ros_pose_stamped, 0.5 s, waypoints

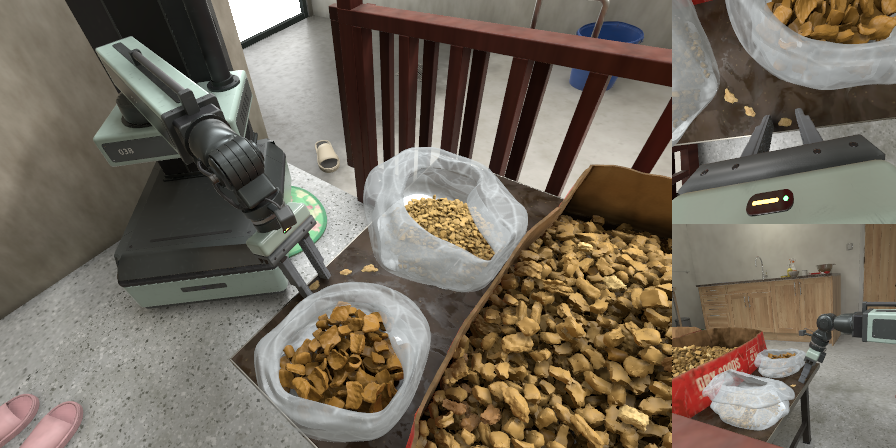R 553 389 16, 26 31 -91, 76 -65 -1, 40. Camera 956 472 582, -69 -5 -72, 6 99 -12
pose: {position: {x: 0.5527, y: 0.3887, z: 0.0160}, orientation: {x: -0.889, y: -0.409, z: -0.188, w: 0.089}}
gripper: {position: 0.0397}

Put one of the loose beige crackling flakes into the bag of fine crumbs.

pose: {position: {x: 0.5530, y: 0.3884, z: 0.0158}, orientation: {x: -0.889, y: -0.409, z: -0.184, w: 0.087}}
gripper: {position: 0.0338}
